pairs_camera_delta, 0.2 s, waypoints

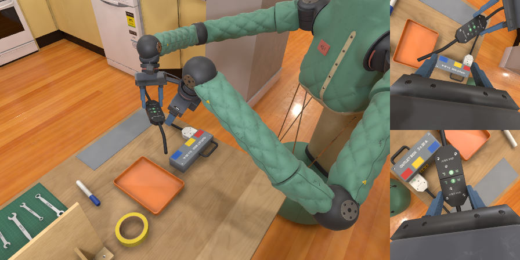R -163 -98 1018, 1 96 27, -93 11 -36, 54. L -61 -57 851, -35 41 84, 45 -72 54, 80. Camera 792, -1 -72 -70

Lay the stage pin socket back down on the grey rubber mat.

R: position x=+0 y=-1 z=+0 rotation rx=-0.2 ry=+0.0 rz=+0.0 grip=-10 | L: position x=-23 y=-13 z=+18 rotation rx=-3.9 ry=+6.3 rz=+11.5
